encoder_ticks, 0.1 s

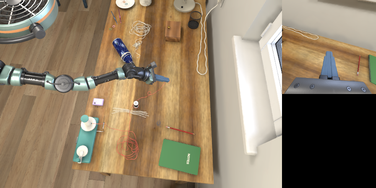R joints -43 70 -61 34 38 -35 -159, 470 662 951, 41 71 -58, 87 -50 0, 0. Torso joints 589. Camera 839 192 1954, -35 27 -90, 63 78 -1
1562,2842,1354,2429,2482,1651,237,0,589

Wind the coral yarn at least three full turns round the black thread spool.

1561,2843,1354,2429,2483,1651,237,1,589
